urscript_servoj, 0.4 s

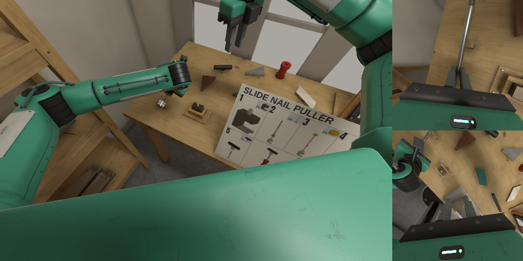R joints 89 42 -68 104 -85 110 36, 559 -201 340, -1 0 -100, 46 -89 -1, 30. L joints 71 14 -90 90 37 -92 -137, 659 17 87, 53 22 -82, -43 -76 -49, 11. Torso joints 680. Base. Camera 122 -13 634, 49 -8 -87, -17 -99 0
servoj([1.5486, 0.7249, -1.1918, 1.8208, -1.4889, 1.9281, 0.6357]) # right
rq_move(185) # right
servoj([1.2462, 0.2439, -1.5737, 1.5761, 0.6458, -1.6009, -2.3892]) # left
rq_move(229) # left
set_torso([0.680])
set_base([0.000, 0.000, 0.0000])

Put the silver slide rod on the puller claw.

servoj([1.5483, 0.7249, -1.1923, 1.8201, -1.4898, 1.9280, 0.6347]) # right
servoj([1.1787, 0.3286, -1.5702, 1.8691, 0.2381, -1.4484, -2.0471]) # left
rq_move(255) # left
set_base([0.000, 0.000, -0.0001])
